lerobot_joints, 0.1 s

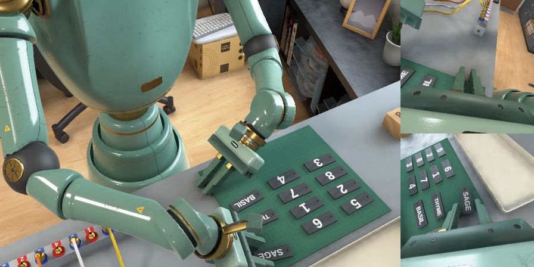R joints 55 23 -46 71 -127 71 -61, 623 -83 19, 29 64 -71, 91 -42 0, 37. L joints 35 12 -41 94 -136 83 -74, 441 -67 17, -3 -81 -58, -100 3 1, 13. Torso joints 307. Camera 840 -399 744, -53 42 -74, 62 78 0
{"right_j1.pos": 55.2, "right_j2.pos": 22.6, "right_j3.pos": -45.5, "right_j4.pos": 71.2, "right_j5.pos": -126.9, "right_j6.pos": 70.7, "right_j7.pos": -60.6, "right_grip.pos": 33, "left_j1.pos": 35.1, "left_j2.pos": 11.7, "left_j3.pos": -40.9, "left_j4.pos": 94.4, "left_j5.pos": -136.0, "left_j6.pos": 82.5, "left_j7.pos": -73.6, "left_grip.pos": 12, "t1.pos": 306.9}

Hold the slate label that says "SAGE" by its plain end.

{"right_j1.pos": 55.2, "right_j2.pos": 22.4, "right_j3.pos": -45.7, "right_j4.pos": 70.8, "right_j5.pos": -126.9, "right_j6.pos": 70.6, "right_j7.pos": -60.8, "right_grip.pos": 33, "left_j1.pos": 29.7, "left_j2.pos": 11.4, "left_j3.pos": -39.4, "left_j4.pos": 100.9, "left_j5.pos": -144.9, "left_j6.pos": 77.9, "left_j7.pos": -61.6, "left_grip.pos": 12, "t1.pos": 306.8}
